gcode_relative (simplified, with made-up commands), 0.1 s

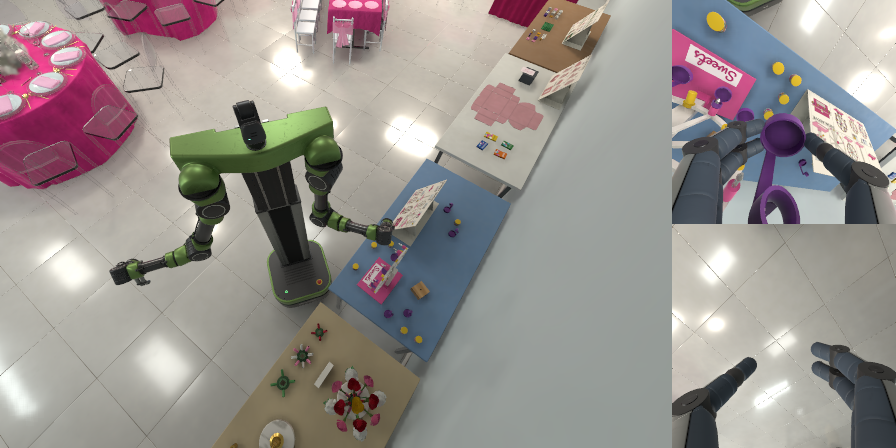R 49 -766 280, 0 -9 -100, 100 5 -1, 59, tips 0 -39 145, 12 37 146, -12 38 147. L 203 542 334, -12 26 -96, -87 44 23, 40, tips 0 29 145, 12 -29 146, -12 -28 146. Base. Camera 745 53 1746, -43 15 -89, 29 96 2

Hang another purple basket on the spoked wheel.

T1 G91 G1 X0.5 Y-1.0 Z-0.8 A0.0 B0.0 C0.0 S59.5
T2 G91 G1 X0.5 Y-1.1 Z0.4 A0.0 B0.0 C0.0 S24.9
M100 (base) 16.0 -22.1 0.0
